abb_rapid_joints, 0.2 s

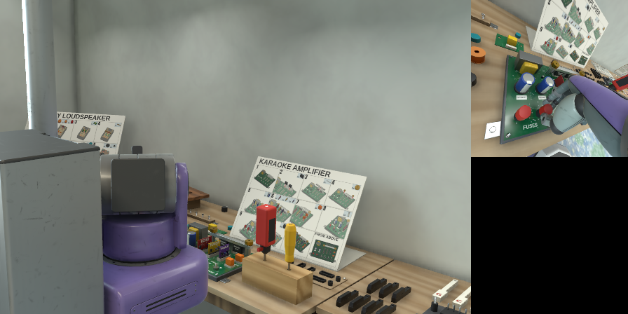R joints -54 77 108 -37 -80 99, 482 414 54, 0 2 -100, 80 -60 -1, 13, tips 15 33 122, 24 61 122, 6 61 123, -8 29 65, -16 31 56. Torso joints 690. Base. Camera -525 -779 646, 72 67 -21, 68 -73 3
MoveAbsJ [-54.2,76.9,107.7,-36.9,-79.7,99.4], vmax, fine, tool0;
g_MoveTo 12.7;
Set_thumb [14.6,33.2,121.6];
Set_index [23.8,61.0,122.3];
Set_middle [6.1,60.8,122.7];
Set_ring [-7.7,28.7,64.9];
Set_little [-16.4,30.7,56.4];
Set_torso [689.9];
Set_base [0.0,0.0,0.0];

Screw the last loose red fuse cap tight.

MoveAbsJ [-53.6,78.1,163.7,-31.6,-97.1,121.3], vmax, fine, tool0;
g_MoveTo 0.0;
Set_thumb [17.5,48.8,115.8];
Set_index [22.9,54.0,120.6];
Set_middle [5.5,53.2,119.1];
Set_ring [-8.2,28.2,64.3];
Set_little [-15.8,30.7,57.1];
Set_base [0.0,-0.1,0.0];
